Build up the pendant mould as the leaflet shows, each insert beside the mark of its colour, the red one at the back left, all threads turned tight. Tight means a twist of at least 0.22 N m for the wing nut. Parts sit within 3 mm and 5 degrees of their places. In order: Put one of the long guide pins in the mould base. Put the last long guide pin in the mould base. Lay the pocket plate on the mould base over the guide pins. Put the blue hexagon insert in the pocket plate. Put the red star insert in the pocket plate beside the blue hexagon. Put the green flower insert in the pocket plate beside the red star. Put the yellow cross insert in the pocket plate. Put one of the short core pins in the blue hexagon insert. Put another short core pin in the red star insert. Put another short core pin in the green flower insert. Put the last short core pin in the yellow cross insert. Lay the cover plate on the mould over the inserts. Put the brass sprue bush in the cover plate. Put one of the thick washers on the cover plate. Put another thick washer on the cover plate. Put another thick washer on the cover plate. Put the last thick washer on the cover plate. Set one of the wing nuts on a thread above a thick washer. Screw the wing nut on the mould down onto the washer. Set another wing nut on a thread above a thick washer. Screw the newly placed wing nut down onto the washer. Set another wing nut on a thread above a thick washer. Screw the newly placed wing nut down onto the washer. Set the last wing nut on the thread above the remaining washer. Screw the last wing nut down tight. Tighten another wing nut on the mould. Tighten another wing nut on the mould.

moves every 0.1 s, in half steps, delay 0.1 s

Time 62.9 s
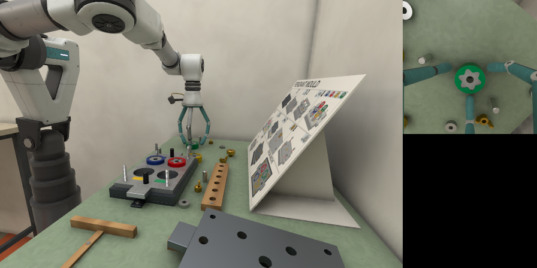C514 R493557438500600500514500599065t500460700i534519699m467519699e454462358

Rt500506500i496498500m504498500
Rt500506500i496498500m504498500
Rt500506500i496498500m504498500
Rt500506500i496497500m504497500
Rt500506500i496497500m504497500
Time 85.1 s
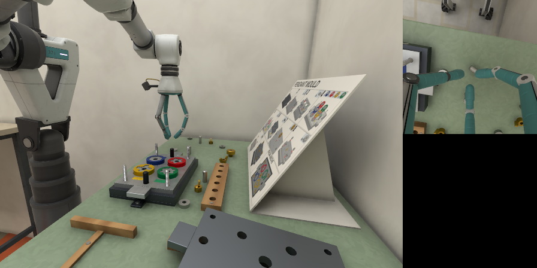C514 R475548422500600499557501582021t500483699i515508699m486509699e447454339

hold
R498508503500500500500
hold
hold
hold
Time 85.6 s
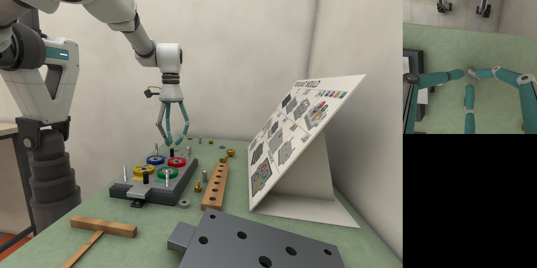C514 R476552423500600500558500581021t500483700i515508699m486509699e447455339

R497516501
R497530501
R497542501
R499540502e504516500
R499530502
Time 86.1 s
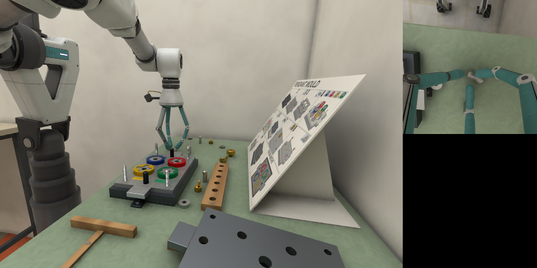C514 R475557422500600500558500581021t500483700i515508699m486509699e448459339

hold
hold
hold
Ri496498501m504497501
hold
Ri495497500m505497500
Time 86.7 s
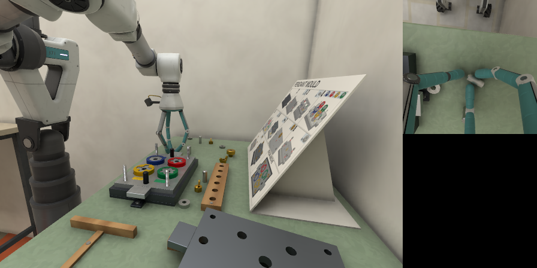C514 R476559422500600500558500581017t500483700i512507700m488506700e448459340

Ri494497500m504498500
Ri494497500m506497499
Ri493497499m508497499
Ri491497498m510497498
Ri489497497m511498497
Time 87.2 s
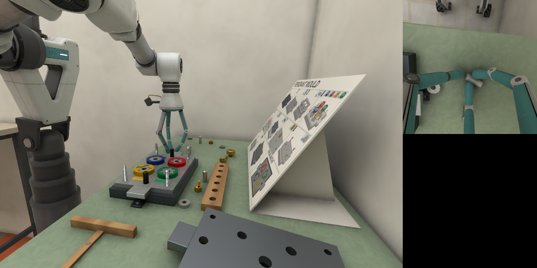C514 R476559422500600500558500581013t500483700i511505701m490504701e448459340

Rm511500497
Ri489499497m511501497
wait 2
R498496503
R498490503
R498484503
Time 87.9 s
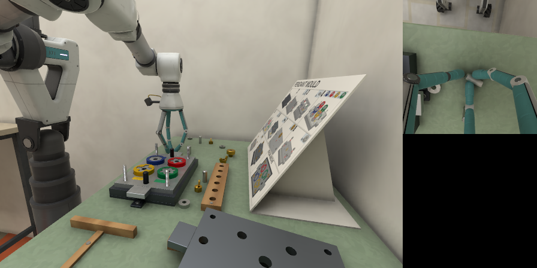C514 R475558422500600500558500581013t500483700i510505701m491505701e448458340

R498482503
R499486502
hold
hold
hold
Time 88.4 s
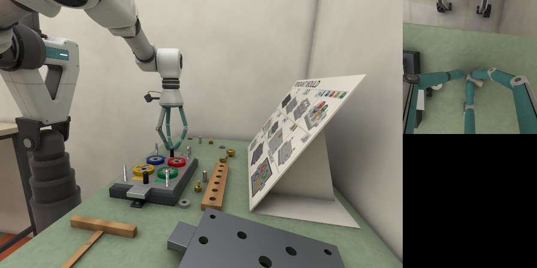C514 R476556422500600500558500581013t500483700i510505701m491505701e448457339

R500482504500490500500
R504466509500476500500
R511466516500444500500
R517480522500414500500e506500513
R522494525500392500500
R524500526498384499500
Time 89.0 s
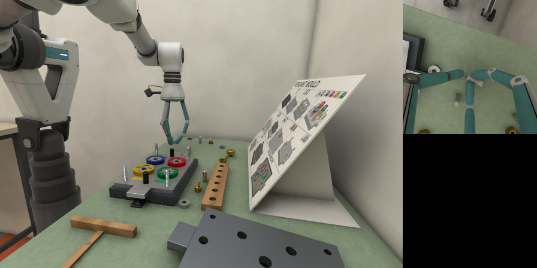C514 R478551425500600500527500596013t500483700i510505701m491505701e448456341

R525500527498382499500
R524502529498382499500e513518524
R525502527500382500500e511514523
R523502528500384500500
R522502525500388500500
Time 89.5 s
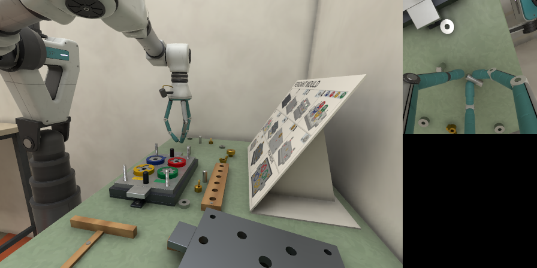C514 R483551430500600500444500583013t500483700i510505701m491505701e451460347

R520504524501398498500
R514512516501430498500
R505524510501462498500
R500532504
R501534503498496499500e504516505
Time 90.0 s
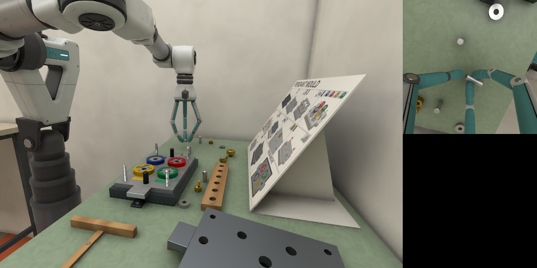C514 R487553434500600500408500540013t500483700i510505701m491505701e453465349

R499532502e502510504
R499530502
R498522503
hold
hold
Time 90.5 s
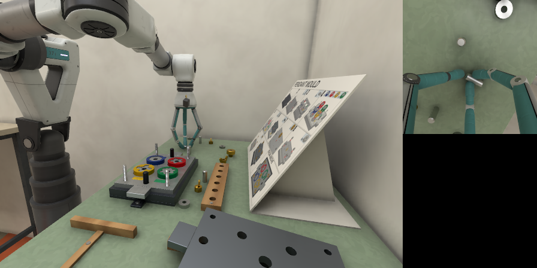C514 R487559434501600500408501539013t500483700i511505701m491505701e453467351

hold
Ri494499498m501499499
Ri500500501m501500500
Rt500499500i501501500m500501500
Rt500498500i502501500m500501500
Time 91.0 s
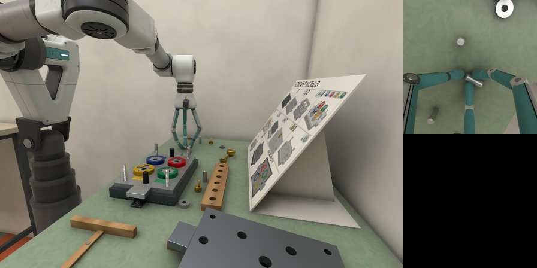C514 R487559434501600500408501539015t500483700i511505701m489505701e453467351

Rt500497500i502502500m499502500
Rt500497500i503502500m498502500
Rt500496500i508506499m492506499
Rt500498500m492505499
Rt500501500i504503499m495503499
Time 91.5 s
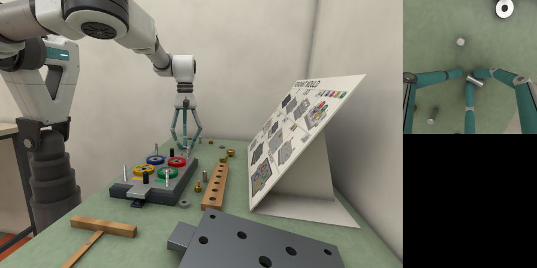C514 R487559434501600500408501539027t500478700i517509700m484509700e453467351

Rt500503500i499500499m500500499
R499492502i498499500m502499500
R499476502i498499500
R499460502m501499500
R499452502
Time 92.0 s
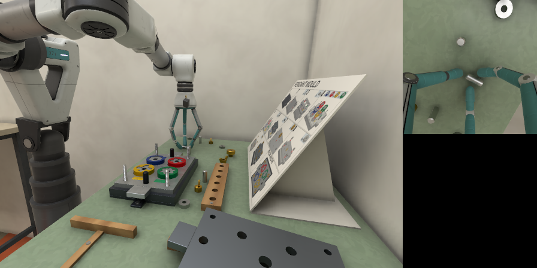C514 R487557434501600500408501540027t500480700i517510700m483510700e453465350

R499460502
R497476501
hold
hold
hold
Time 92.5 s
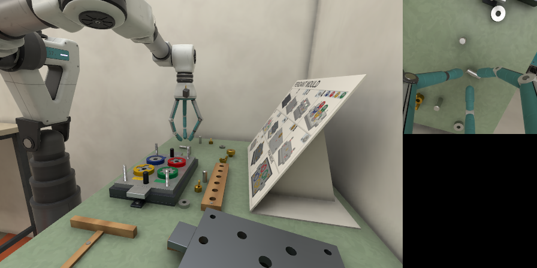C514 R487550434501600500408501539026t500480700i517510700m483510700e453463350

R498486503499500497500t500501500i499499500m501500500
R495474504497500493500t500506498i493496498m507496498
R491474506493498484500t500502500i498499500m502499500
R489486507491498476500e495464509
R486496508488498469500e497470512
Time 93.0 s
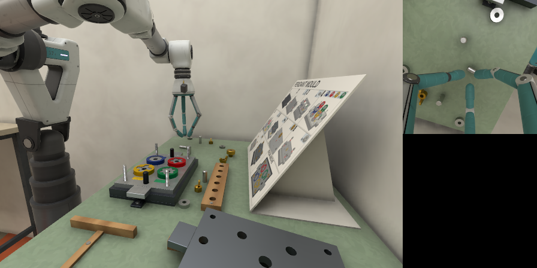C514 R486546434508600497408509539020t500483699i514508699m486508699e452459350

R484502507487498468500e498472518
R484504507487498468500e500474523
R486502508487498468500e500476526
R485504509487498468500
R486504508488498467500
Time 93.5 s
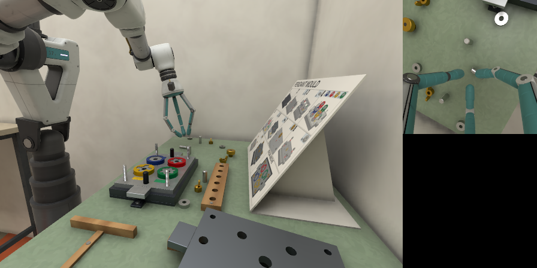C514 R485546434531594488413534535021t500483700i515508700m485509700e452453356

R486504508488498467500
R486504508487498468500
R484506507487498468500
R486506508487498468500
R487506506487498468500
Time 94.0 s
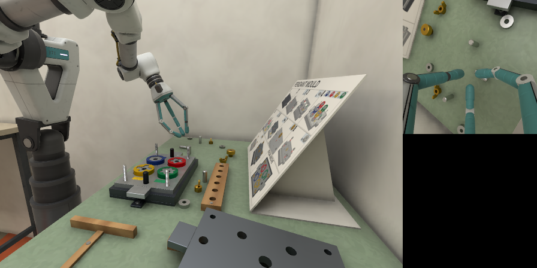C514 R484546435553583480423556530021t500483700i515509700m485509700e453451366

R487508506487498468500
R490524505490500475500
R492536505492500483500
R495534504
R496520502498500496500
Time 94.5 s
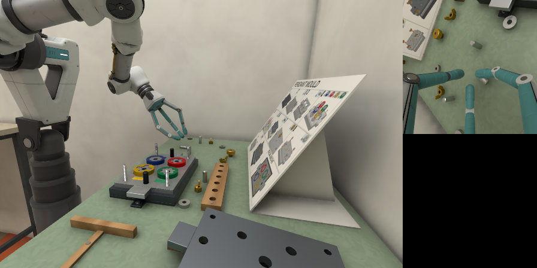C514 R483550435566571475434570525021t500483700i515509700m485509700e454453376

hold
hold
R499502502
hold
R501510503
R502524501500502500500
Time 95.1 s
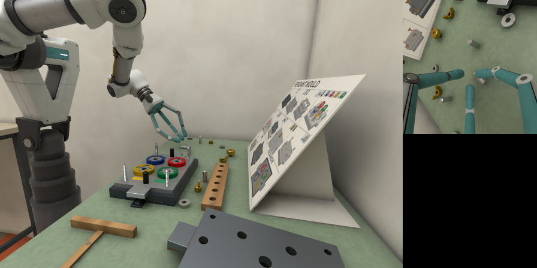C514 R483551435566571475434571525021t500483700i515509700m485509700e454454377

R501536503500504500500
R499542502
R499536502
hold
R499510502
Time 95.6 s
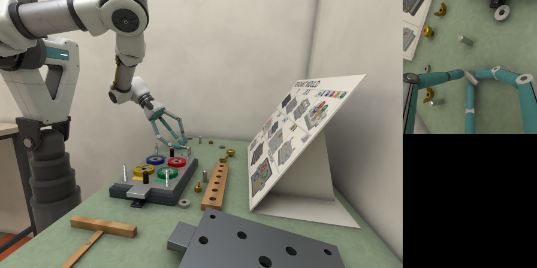C514 R483558435566571474434571526021t500483700i515509700m485509700e456459379

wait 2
Ri501501500
Rt500502500i495498501m505498501
hold
Rm505499501
Ri494498500m506499500
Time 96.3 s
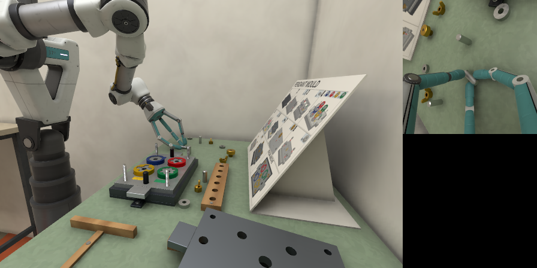C514 R483558435566571474434571526014t500485700i511506701m489506701e456459379

Ri493498499m508498499
Ri491498498m510497498
Ri489498497m510498497
hold
Ri489499497m509500497
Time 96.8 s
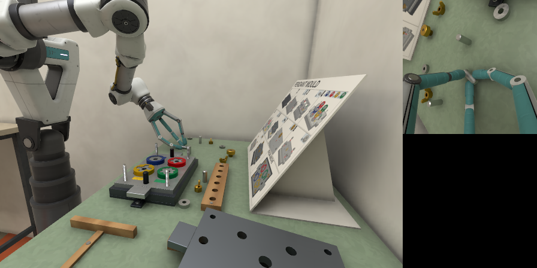C514 R483558435566571474434571526012t500485700i510505701m490505701e456459379

hold
hold
R498494503
R498488503
R499482502
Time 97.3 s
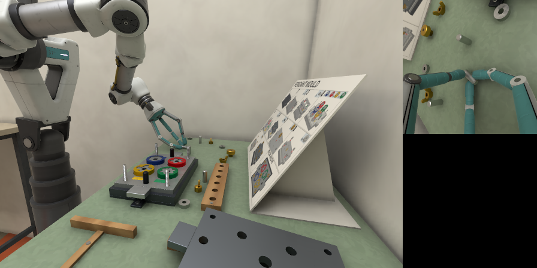C514 R483557435566571474434571526013t500485700i510505701m490505701e455458379

R499482502
R501486503
hold
hold
hold
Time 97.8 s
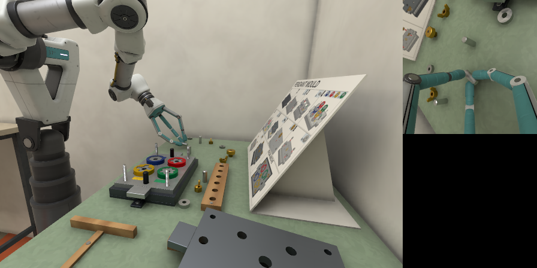C514 R483555435566571474434571526013t500485700i510506701m490506701e455457378

R499482502501500503500e495480492
R499466502504500509500
R499466502508500517500
R500478500510500525500
R502490501513500529500
R503494502513500532500
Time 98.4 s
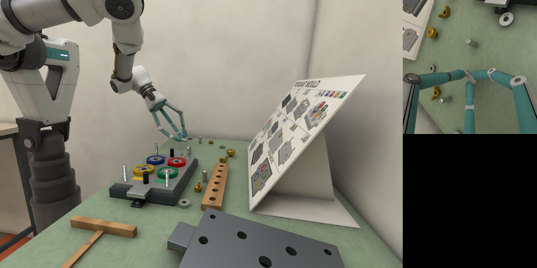C514 R483550435558578477427562529013t500485700i510506701m490506701e454452370

R503498502513500532500
R503498499513500532500
R502498501513500532500
R503498499514500530500
R502498501513500532500
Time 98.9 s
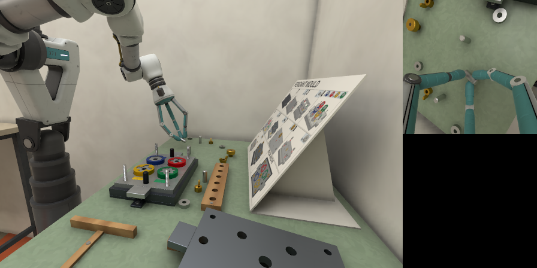C514 R482550436538592486415540534013t500485700i510506701m490506701e453454358

R504498500513500532500
R503498502513500532500
R504500500513500532500
R504500500513502532500
R504500500513502532500
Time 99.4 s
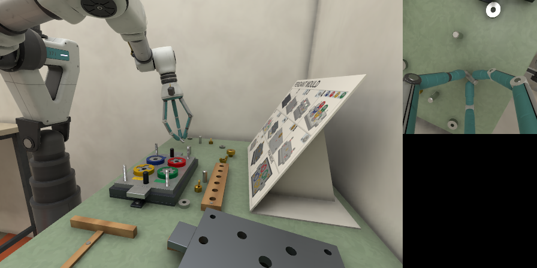C514 R482550436515599495409516537013t500485700i510506701m490506701e452458351

R504500500512500531500
R503500499512500531500
R502502501513500532500e502528492
R503502499513500532500
R504502500513500532500
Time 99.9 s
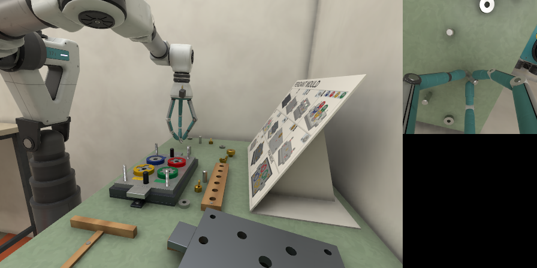C514 R481550436491600505408490538013t500485700i510506701m490506701e453464349

R504502500513500532500
R503504499512502531500
R502504501512500531500
R502504501512500531500
R503504502513500532500
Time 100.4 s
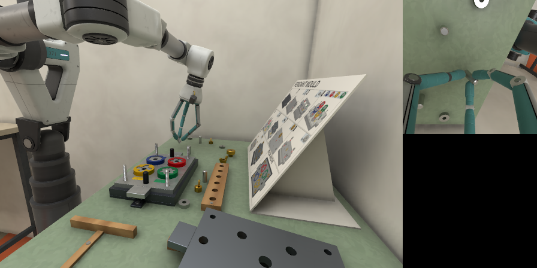C514 R481550436469594514413466536013t500485700i510505701m490505701e454472350

R504504500513500532500e506536520
R503504499513500532500
R503504499512500531500
R502506501512500531500
R502506501512502531500
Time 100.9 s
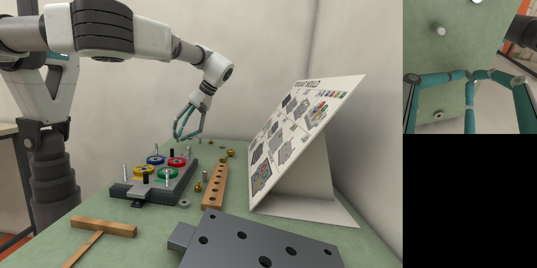C514 R480550436448582522424443532013t500485700i510505701m490505701e455480355

R502508501511502528500
R499512502509500520500
R499518502505500510500
R496524502
R499526502499500502500e502510513
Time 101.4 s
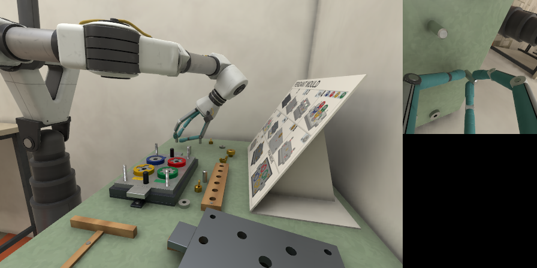C514 R480552437436571528435430528013t500485700i510505701m490505701e456487359

R499524502
R499522502
R499516502
hold
hold
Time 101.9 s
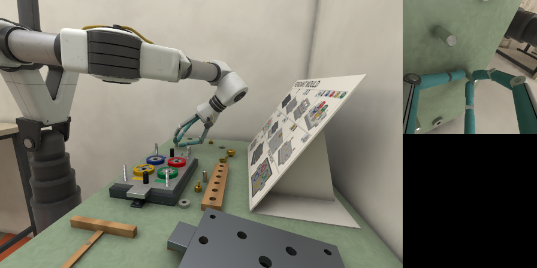C514 R480556437435571528435429528013t500485700i510505701m490505701e456488360

hold
hold
Rt500498500i504502499m496502499
hold
Ri504502499m496502499
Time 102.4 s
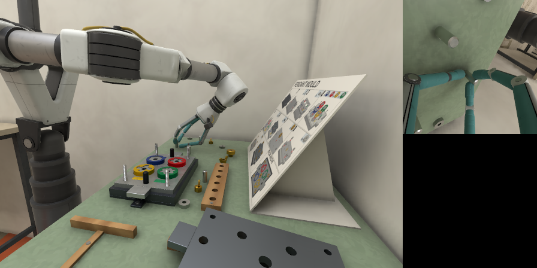C514 R480556437435571528435430528017t500483700i512507700m487507700e456488360

Ri505503500m494503500
Ri505503500m495504500
Ri505503500m495504500
Ri504503500
hold
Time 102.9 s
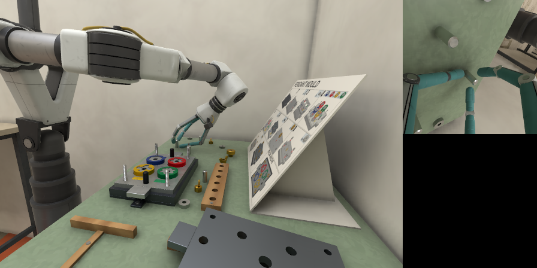C514 R480556437435571528435430528029t500483700i520511700m480512700e456488360

Ri502501499m499500499
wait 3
R505494499
R511486497
R515474495
R511468497
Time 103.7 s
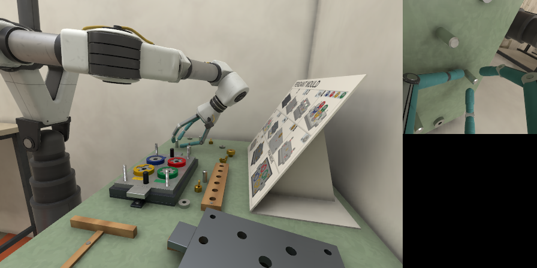C514 R481555436435571528435430528031t500483700i521512699m479512699e456487361

R505458499499500495500
R499454502495500490500e499462486
R492462505493500481500e497454475
R487478506489500477500
R484490507489500472500
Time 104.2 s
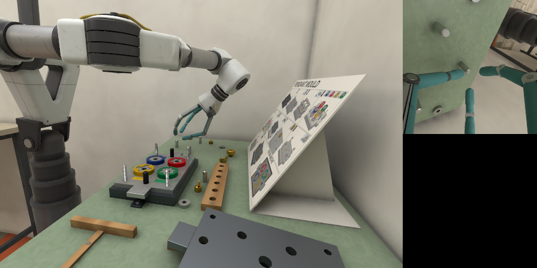C514 R483547436440576526430435530031t500483700i521512699m479512699e456480357

R483494508487500471500
R483496508487500471500
R485496509487500471500
R485496509488500469500e493456481
R486496508488500469500e494456487
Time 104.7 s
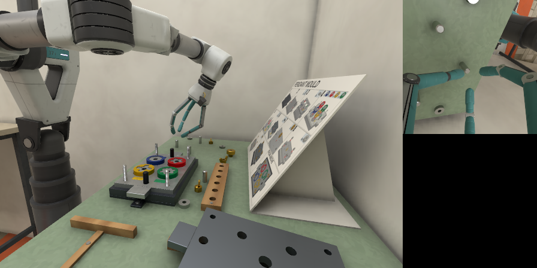C514 R481546436458589518418454535031t500483700i521512699m479512699e454472351

R484498507486500470500
R483498508487500471500
R485498509487500471500
R485496509487500471500
R483498508487500471500
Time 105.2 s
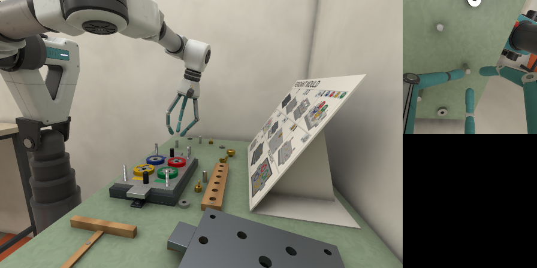C514 R479546437479597509411477538031t500483700i521512699m479512699e453463350

R483498508487500471500
R486500508489500472500
R489500507490500478500e495466509
R491502506495500485500e498480508
R495500504
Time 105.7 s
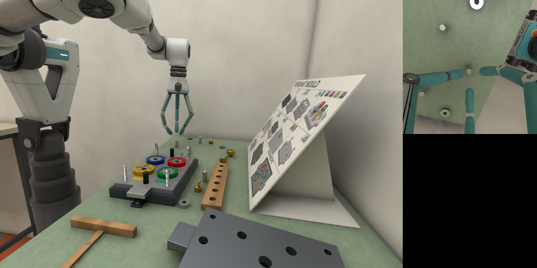C514 R478545438498600501408498539031t500483700i521512699m479512699e452456351

hold
hold
hold
hold
Rt500491500i501501500m498501500
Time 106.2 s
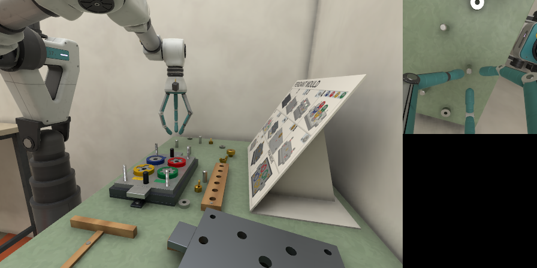C514 R478545438500600501408500539031t500483700i521512699m479512699e451455351

Rt500485500i506504500m493504500
Rt500482500i511506500m489507500
Rt500483500i514508500m486508500
Rt500484500i515509500m485509500
Rt500484500i515509500m485509500
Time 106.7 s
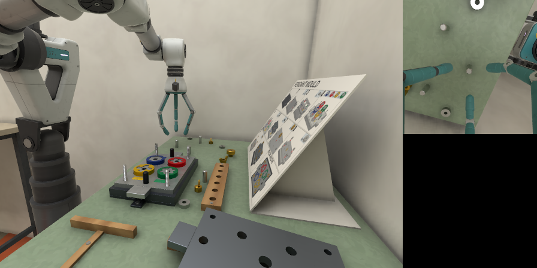C514 R478545438500600501408500539074t500456700i537521699m463522699e451455351

Rt500484500i515509500m485508500
Rt500484500i515508500m485508500
Rt500484500i515508500m485508500
Rt500484500i514508500m486509500
Rt500484500i514509500m486509500
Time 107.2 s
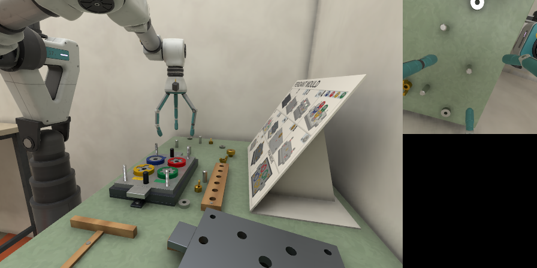C514 R478545438500600501408500539130t500428700i562535700m438536700e451455351

Rt500484500i514509500m486509500
Rt500495500i499500500m500499500
R499496502498512499500t500510500i491494500m509494500
R499488502498526499500t500510500i491494500m509494500
R501494503497538501500t500509499i492495499m509495499
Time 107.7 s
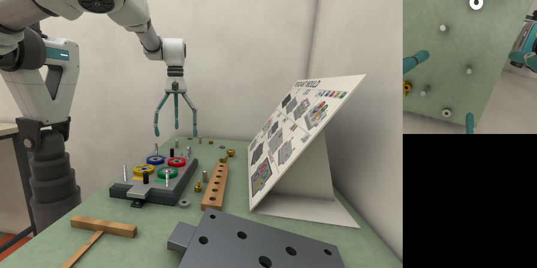C514 R478545438501600500411500545135t500425700i564537700m436537700e451455351

R501504503499542502500t500510500i491495500m510495500
R501512503500532500500t500511500i490494500m510494500
R499510502t500512500i489494500m511494500
Rt500511500i490494500m510494500
Rt500511500i490494500m510494500
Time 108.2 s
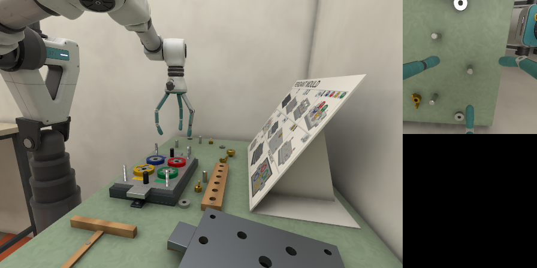C514 R478545438500600500421500562099t500442700i548528699m452527699e451455352

Rt500511500i490494500m511494500
Rt500511500i490494500m510494500
Rt500512500i490494500m510494500
Rt500512500i489494500m510494500
Rt500512500i489494500m511494500
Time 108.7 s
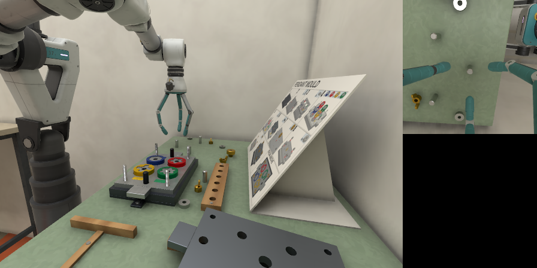C514 R478545438501600500421500562061t500462700i532518700m468518700e451455352

R499502502t500513500i489494500m511494500
R499516502t500513500i490495500m509495500
R499534502t500509498i489494497m511494497
R499548502t500502500i499499500m501500500e506518506
R499552502t500501500i501500501m500500501e507524504
